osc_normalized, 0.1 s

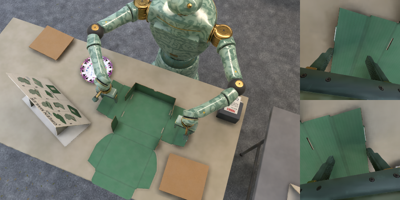R 644 -226 784, 0 4 -100, 1 -100 -4, 81. L 643 241 783, 0 -4 -100, 1 -100 4, 82. Base. Camera 1118 223 2140, -38 -15 -91, -40 92 1

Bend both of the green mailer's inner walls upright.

[-0.001, -0.029, -0.034, 0.000, 0.000, 0.000, -0.45, 0.001, 0.031, -0.031, 0.000, 0.000, 0.000, -0.46, 0.000, 0.000, 0.000]
